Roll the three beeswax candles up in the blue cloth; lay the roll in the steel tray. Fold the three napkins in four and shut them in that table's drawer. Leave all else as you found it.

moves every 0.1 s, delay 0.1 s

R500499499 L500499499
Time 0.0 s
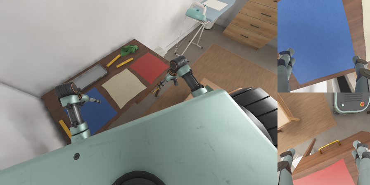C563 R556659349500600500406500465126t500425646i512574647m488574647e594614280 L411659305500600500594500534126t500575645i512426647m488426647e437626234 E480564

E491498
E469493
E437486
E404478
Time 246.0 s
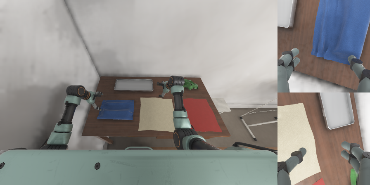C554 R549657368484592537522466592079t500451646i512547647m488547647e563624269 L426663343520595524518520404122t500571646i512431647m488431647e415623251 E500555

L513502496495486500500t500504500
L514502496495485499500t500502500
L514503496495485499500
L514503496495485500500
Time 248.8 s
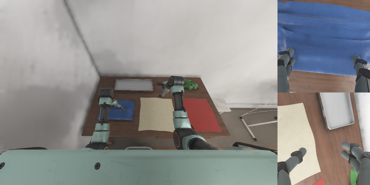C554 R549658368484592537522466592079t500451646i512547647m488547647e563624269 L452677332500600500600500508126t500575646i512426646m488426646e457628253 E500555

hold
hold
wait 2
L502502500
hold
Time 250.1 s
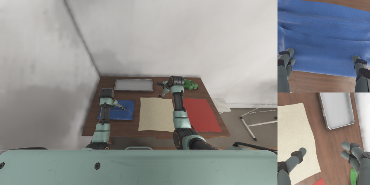C554 R549658368484592537522466592079t500451646i512547647m488547647e563624269 L452678332500600500600500508126t500575646i512426646m488426646e457628253 E500555

L501505496
L501504496
L501504497
L502504498
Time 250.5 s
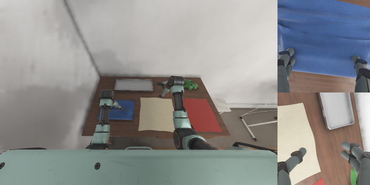C554 R549657368484591537522466592079t500451646i512547647m488547647e563624269 L452679331500600500600500508126t500575646i512426646m488426646e457628252 E500555

hold
L502502499
hold
L501502498
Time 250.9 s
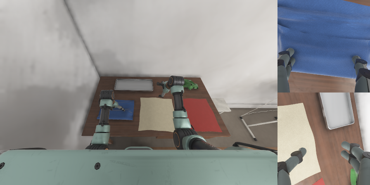C554 R549657368484591537522466592079t500451646i512547647m488547647e563624269 L452680331500600500600500508126t500575646i512426646m488426646e457628252 E500555

L501502496t500501500
L502502495m500500501
L502502494i500500501
L502501494m500501501
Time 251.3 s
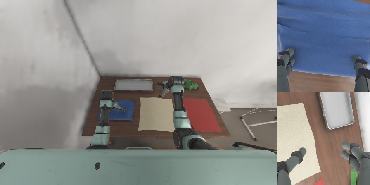C554 R549658368484591537522466592079t500451646i512547647m488547647e563624269 L452680330500600500600500508126t500576646i512426646m488425646e457628250 E500555

L501502494t500499500i500501501
L501502494
L502501494m500502500
L502501494i500501500
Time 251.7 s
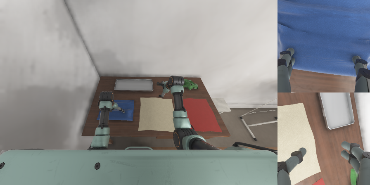C554 R549658368484592537522466592079t500451646i512547647m488547647e563624269 L452679328500600500600500508126t500575646i512426647m488426647e457629248 E500555

L502502494
L502502495m500499500
L502501495
L501502494i500500499
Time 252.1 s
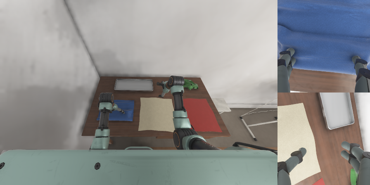C554 R549657368484591537522466592079t500451646i512547647m488547647e563624269 L452680325500600500600500508126t500575646i512426647m488426647e458629246 E500555

L501502494
L502501494
L502502494
L502502495i500500501
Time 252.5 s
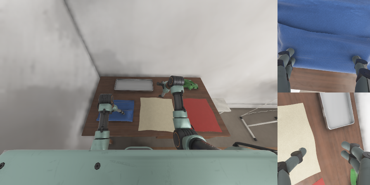C554 R549658368484591537522466592079t500451646i512547647m488547647e563624269 L452680323500600500600500508126t500575645i512426646m488426647e458629244 E500555

L502501494i500500501
L502501494
L501502494m500501500
L501502495
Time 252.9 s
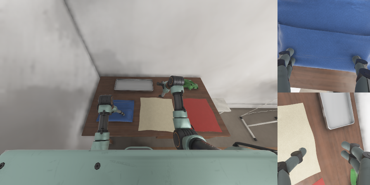C554 R549658368484591537522466592079t500451646i512547647m488547647e563624269 L452680321500600500600500508126t500575645i512425646m488426647e458629242 E500555

hold
Li500501501
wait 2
Li500502500
L502502500t500499500
L502502501
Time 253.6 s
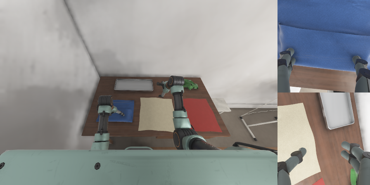C554 R549657368484591537522466592079t500451646i512547647m488547647e563624269 L452680321500600500600500508126t500575645i512426647m488426647e458629242 E500555

L502502503
L502501504
L502501505
L502501505
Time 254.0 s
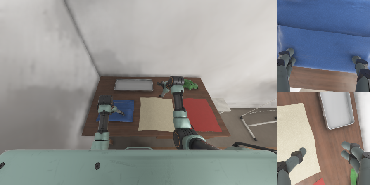C554 R549657368484591537522466592079t500451646i512547647m488547647e563624269 L452680323500600500600500508126t500575645i512426646m488426647e458629244 E500555

L502501504
L502502504
L501501504i500501501
L501501504i500500501
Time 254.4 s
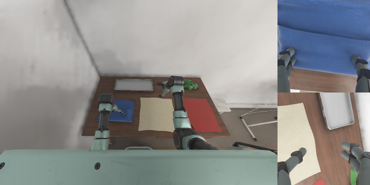C554 R549657368484591537522466592079t500451646i512547647m488547647e563624269 L452680325500600500600500508126t500575645i512427647m488426647e458629246 E500555

L502502504i500499500
L502502504t500501500m500499500
L502502504
L502501504
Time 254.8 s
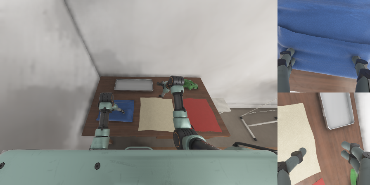C554 R549657368484591537522466592079t500451646i512547647m488547647e563624269 L452680327500600500600500508126t500575645i512426647m488425646e457629248 E500555

L501501504m500501500
L501502504
L502502504t500499500
L502501504m500501501
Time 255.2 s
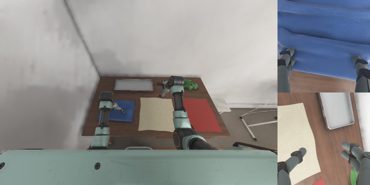C554 R549658368484591537522466592079t500451646i512547647m488547647e563624269 L452680329500600500600500508126t500576645i512426647m488425646e457629250 E500555

L502501504
L502502504m500502501
L502502504
L501501503
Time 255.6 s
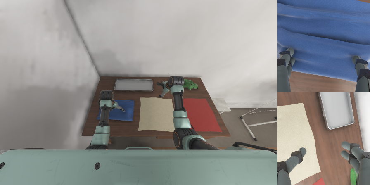C554 R549657368484591537522466592079t500451646i512547647m488547647e563624269 L452680331500600500600500508126t500575645i512426647m488425646e457628252 E500555

L501502504m500502501
L502502504i500501500
L502501504t500500501
L502501504m500502501
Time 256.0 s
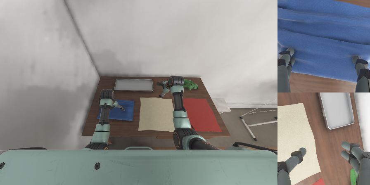C554 R549657368484591537522466592079t500451646i512547647m488547647e563624269 L452680333500600500600500508126t500575645i512426647m488426647e456628254 E500555

L502502504
L502502503m500502500
L501501504
L501501504
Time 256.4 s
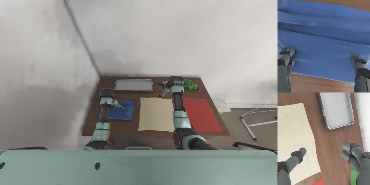C554 R549657368484591537522466592079t500451646i512547647m488547647e563624269 L452680335500600500600500508126t500575646i512426647m488426647e456628256 E500555

L502502503t500500499i500499500
hold
hold
hold
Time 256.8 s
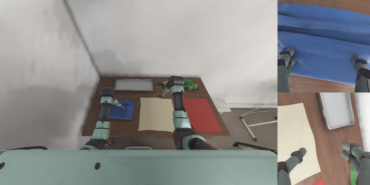C554 R549657368484591537522466592079t500451646i512547647m488547647e563624269 L452680336500600500600500508126t500575645i512426647m488426646e456627257 E500555

L501499500
L501497500
L501496500m500501501
L502495500m500499500
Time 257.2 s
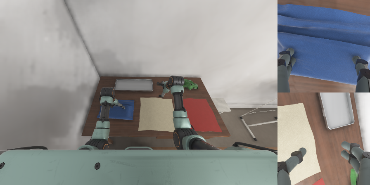C554 R549658368484592537522466592079t500451646i512547647m488547647e563624269 L452679336500600500600500508126t500575645i512425647m488427647e456627257 E500555

L502494501
L502494501500501500500
L502495502500505500500
L502496504500509500500
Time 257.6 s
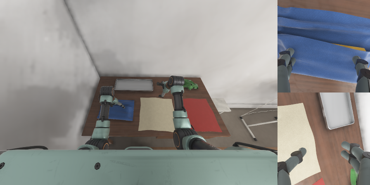C554 R549657368484591537522466592079t500451646i512547647m488547647e563624269 L452676337500600500600500506126t500575645i512425647m488427647e456627258 E500555

L502496506500511500500
L502496507500511500500
L502496507500510500500
L503496507500509500500
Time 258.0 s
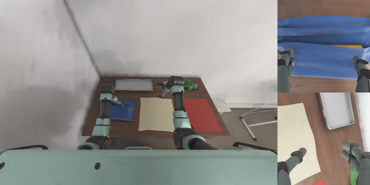C554 R549657368484592537522466592079t500451646i512547647m488547647e563624269 L452674340500600500600500491126t500575645i512425647m488427647e456626262 E500555

L503497506500508500500
L502498505500507500500
L502499503
hold
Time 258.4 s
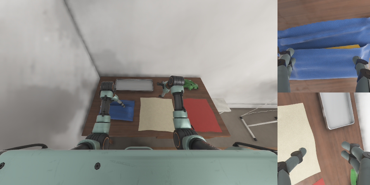C554 R549657368484591537522466592079t500451646i512547647m488547647e563624269 L453673343500600500598499479126t500575645i512425647m488427647e456625264 E500555

hold
hold
L502501498500505500500t500491500i500509500m500508500
L502501498500511500500t500494502i500502501m500502501
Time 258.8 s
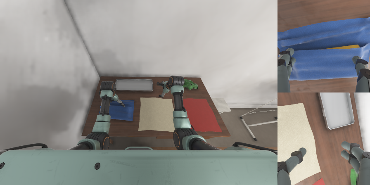C554 R549657368484591537522466592079t500451646i512547647m488547647e563624269 L453673343501600500597499476126t500573645i512428647m488428647e456625264 E500555

L502500499501514500500t500492503i500506502m500505502
L502500499501515501500t500497499i500503499m500503499
L502500498500516501500t500499499i500503499m500502499
L502500498500517500500t500500498i500501498m500501498
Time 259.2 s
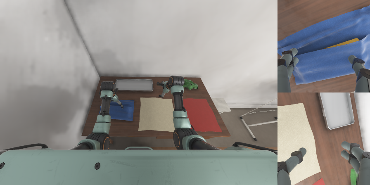C554 R549657368484592537522466592079t500451646i512547647m488547647e563624269 L453672343500600500589500455115t500566646i512434647m488434647e457625264 E500555

L502500498500517500500t500498499i500503499m500503499
L501501498500517500500t500496501i500504501m500504501
L502501498500516500500t500499500i500503500m500503500
L502500498500515501500t500496501i500504501m500504501
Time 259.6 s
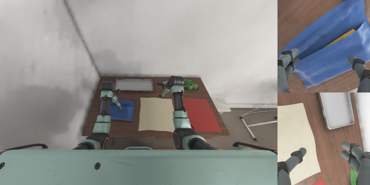C554 R549657368484592537522466592079t500451646i512547647m488547647e563624269 L453672342500600500573500432109t500564646i512437647m488437647e457625263 E500555

L502500499500513501500t500490501i500509501m500509501
L502500499501510500500t500499500i500501500m500501500
L502501499501505500500t500504499i500497499m500497499
L501501499500502500500
